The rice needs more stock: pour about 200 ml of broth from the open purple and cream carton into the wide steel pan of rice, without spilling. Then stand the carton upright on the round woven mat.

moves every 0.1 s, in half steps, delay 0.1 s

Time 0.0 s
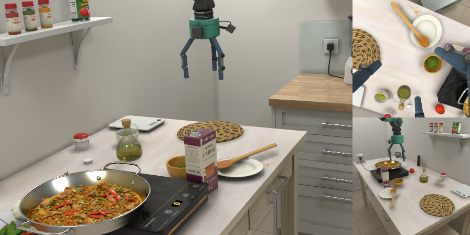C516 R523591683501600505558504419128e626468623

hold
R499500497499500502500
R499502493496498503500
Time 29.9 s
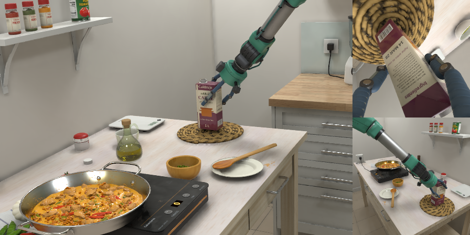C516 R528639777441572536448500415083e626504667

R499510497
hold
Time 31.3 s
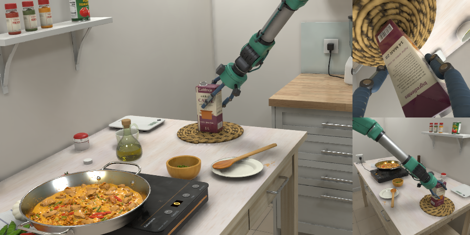C516 R528641777441572536448500414083e625506668

R500498500
hold
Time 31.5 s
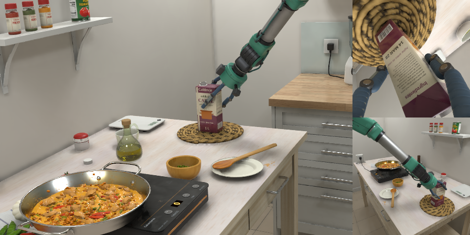C516 R528641777441572536448500414083e625506668

hold
hold
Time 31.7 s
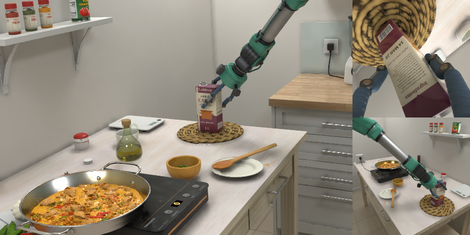C516 R528641777441572536448500414083e625506668

hold
hold
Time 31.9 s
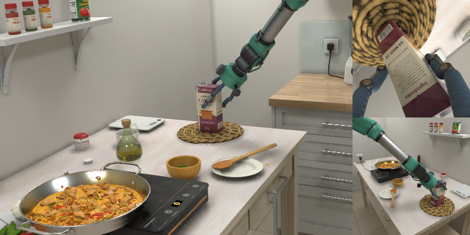C516 R528641777441572536448500414083e625506668

hold
hold
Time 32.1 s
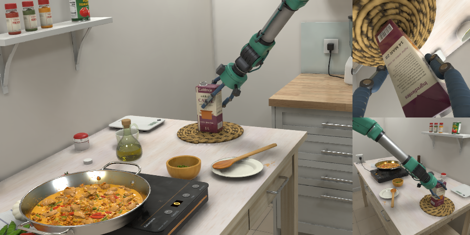C516 R528641777441572536448500414083e625506668

hold
hold
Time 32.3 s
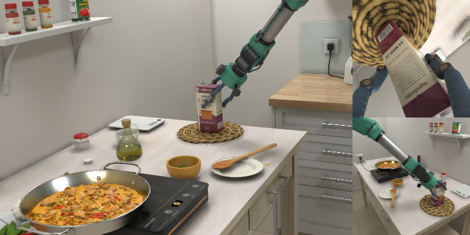C516 R528641777441572536448500414083e625506668

hold
R500502500500500500540
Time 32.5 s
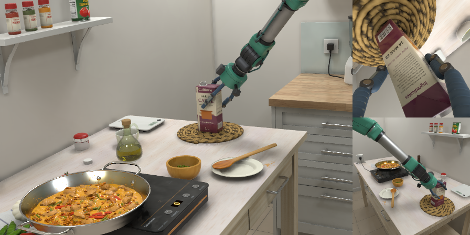C516 R528641777441572536448500414083e626506668

R500504500500500500540
R500504500500500500540
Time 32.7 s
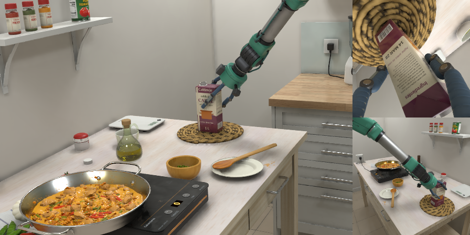C516 R528641777441572536448500414083e625506668

R500504500500500500540
R500502500500500500540
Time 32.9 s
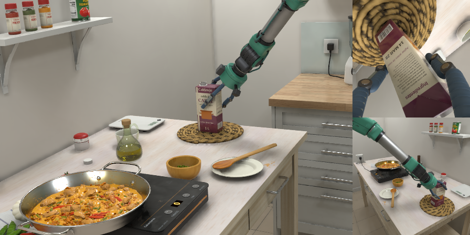C516 R528641777441572536448500414095e625506668

R501498498500500500523
hold
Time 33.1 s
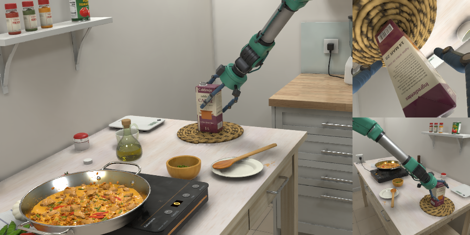C516 R528641777441572536448500414128e625507668

hold
hold
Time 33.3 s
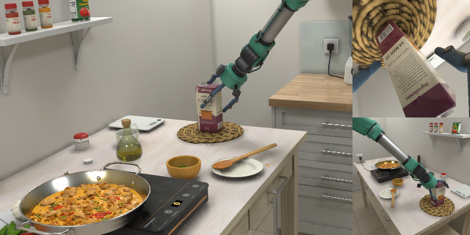C516 R528641777441572536448500414128e625506668

R504494497
R511486492
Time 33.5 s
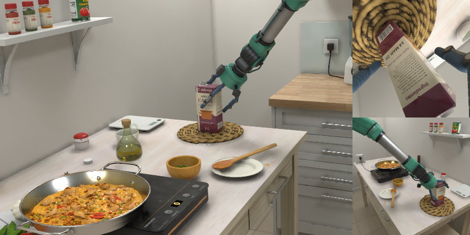C516 R528641777441572536448500414128e625506668

R521474487
R531462481
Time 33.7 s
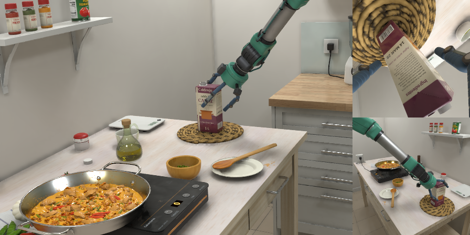C516 R529640776441572536448500414128e626505667

R541450475
R549436470
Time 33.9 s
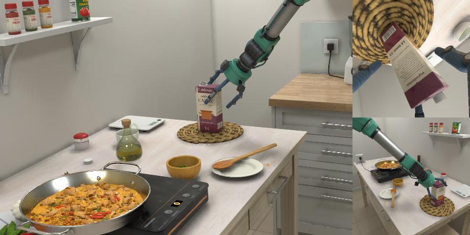C516 R533635774441572536448500414128e629502664

R551426469
R548422472
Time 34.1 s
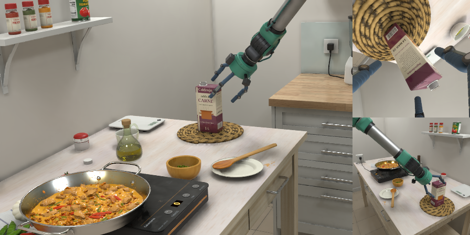C516 R539627771441572536448500415128e633497659

R541418475
R535420478
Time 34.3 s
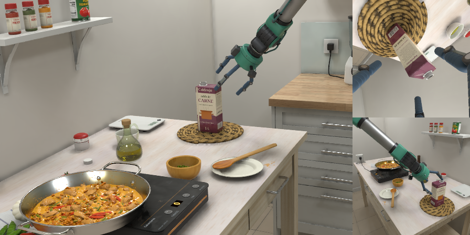C516 R544619768440572536448500415128e638490654

R529430481
R521446487
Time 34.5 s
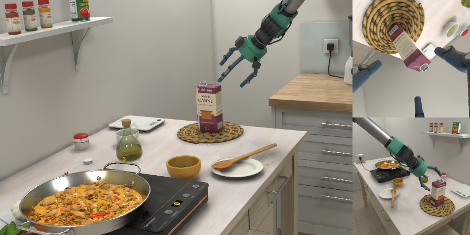C516 R547610765440572537448500415128e642485649

R514464492
R509476496
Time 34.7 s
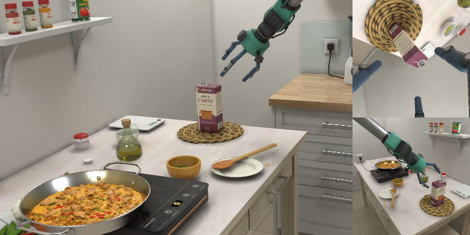C516 R549605764441572536448500415128e644481645

R504488497
hold
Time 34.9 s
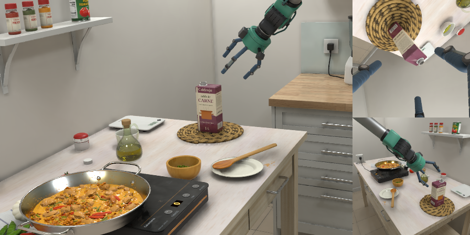C516 R550603764441572536448500415128e645479644

R500500500
hold
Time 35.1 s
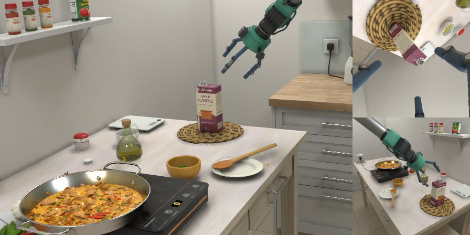C516 R550603764441572536448500414128e645479644

hold
hold
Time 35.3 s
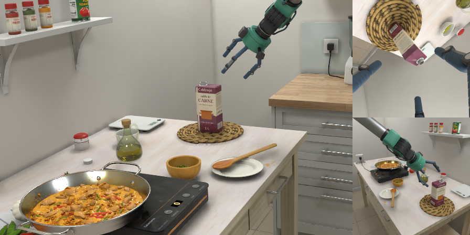C516 R550603764441572536448500414128e645479644

hold
hold
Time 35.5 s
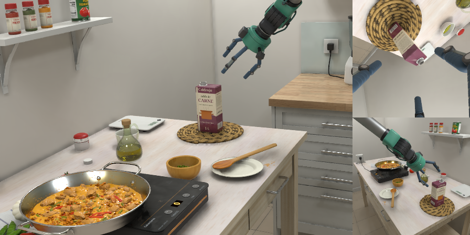C516 R550603764441572536448500414128e645479644

hold
hold
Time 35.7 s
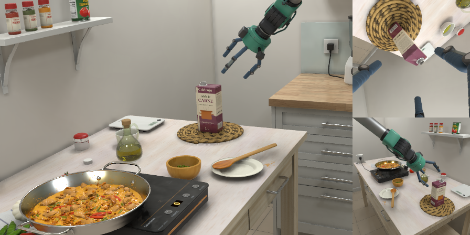C516 R550603764441572536448500414128e645479644

hold
hold
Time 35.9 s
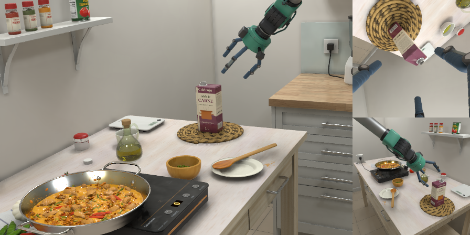C516 R550603764441572536448500414128e645479644

hold
hold
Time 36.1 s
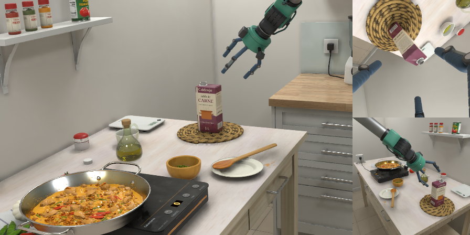C516 R550603764441572536448500414128e645479644

hold
hold
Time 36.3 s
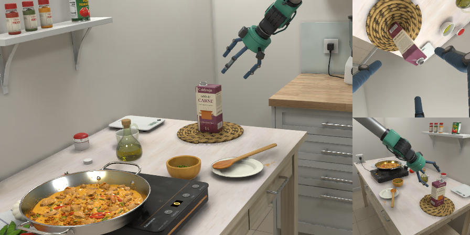C516 R550603764441572536448500414128e645479644

hold
hold
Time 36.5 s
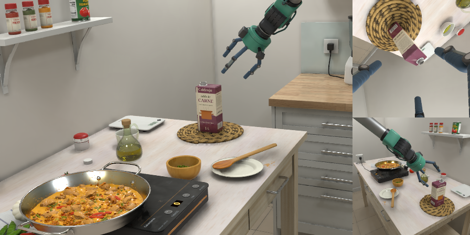C516 R550603764441572536448500414128e645479644

hold
hold
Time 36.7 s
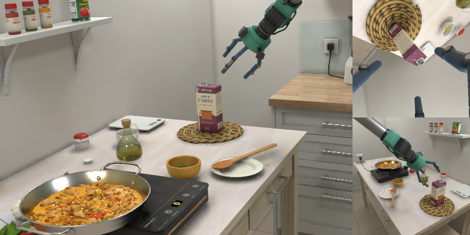C516 R550603764441572536448500414128e645479644

done
